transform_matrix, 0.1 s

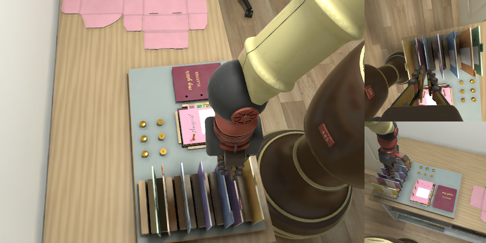R 513 32 945, -7 12 -99, 95 -29 -11, 8. Base. Camera 670 167 1555, -14 -40 -91, -95 30 1
matrix: 0.301 0.951 -0.073 0.513 0.949 -0.291 0.120 0.032 0.093 -0.106 -0.990 0.945; gripper: 0.008
base: 0.000 0.000 0.000

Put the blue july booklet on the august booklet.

matrix: 0.204 0.979 -0.010 0.518 0.979 -0.204 0.023 0.053 0.020 -0.015 -1.000 0.945; gripper: 0.009
